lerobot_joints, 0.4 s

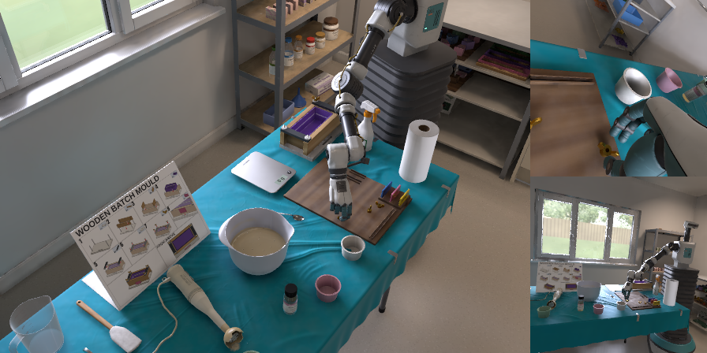R joints 14 48 52 50 -41 -5, 414 -670 47, 0 0 -100, 91 -42 0, 26, tips 15 26 124, 24 67 125, 6 67 125, -10 40 66, -21 39 60. Torso joints 407. Base. Camera 1402 -1617 1434, -63 39 -67, 53 85 0
{"j1.pos": 14.2, "j2.pos": 48.0, "j3.pos": 52.4, "j4.pos": 50.2, "j5.pos": -40.9, "j6.pos": -4.6, "grip.pos": 27, "thumb_x.pos": 15.1, "thumb_y.pos": 26.4, "thumb_z.pos": 124.3, "index_x.pos": 24.0, "index_y.pos": 67.2, "index_z.pos": 125.4, "middle_x.pos": 6.1, "middle_y.pos": 67.1, "middle_z.pos": 125.3, "ring_x.pos": -9.8, "ring_y.pos": 40.0, "ring_z.pos": 65.7, "little_x.pos": -21.4, "little_y.pos": 39.2, "little_z.pos": 59.6, "t1.pos": 407.4, "forward.pos": 0.0, "left.pos": 0.0, "turn_left.pos": 0.0}

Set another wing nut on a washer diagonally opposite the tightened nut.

{"j1.pos": 16.1, "j2.pos": 46.5, "j3.pos": 48.5, "j4.pos": 50.9, "j5.pos": -39.4, "j6.pos": -8.2, "grip.pos": 27, "thumb_x.pos": 15.2, "thumb_y.pos": 27.0, "thumb_z.pos": 124.3, "index_x.pos": 24.0, "index_y.pos": 66.8, "index_z.pos": 125.4, "middle_x.pos": 6.1, "middle_y.pos": 66.7, "middle_z.pos": 125.2, "ring_x.pos": -9.8, "ring_y.pos": 40.0, "ring_z.pos": 65.8, "little_x.pos": -21.2, "little_y.pos": 39.2, "little_z.pos": 59.7, "t1.pos": 407.4, "forward.pos": -0.2, "left.pos": 0.1, "turn_left.pos": 0.0}
